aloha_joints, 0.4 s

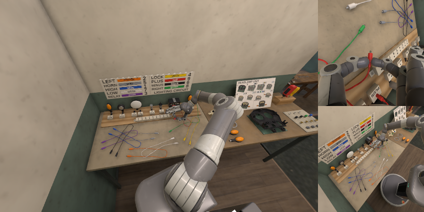R joints 67 75 41 68 -32 89 -119, 555 -282 77, 5 71 -70, 57 56 60, 4, tips 0 -17 159, 30 103 174, 0 11 161, -30 95 176. Torso joints 869. Base. Camera 14 123 891, 64 -29 -71, -41 -91 0
[1.174, 1.305, 0.723, 1.189, -0.560, 1.557, -2.076, 0.03, 0.000, -0.017, 0.159, 0.030, 0.103, 0.174, 0.000, 0.011, 0.161, -0.030, 0.095, 0.176, 0.869, 0.000, 0.000, 0.000]

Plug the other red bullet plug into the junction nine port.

[1.289, 1.259, 0.901, 1.412, -0.586, 1.167, -2.411, 0.00, 0.000, 0.000, 0.148, 0.030, 0.107, 0.170, 0.000, -0.015, 0.143, -0.030, 0.095, 0.176, 0.869, 0.000, 0.000, 0.000]
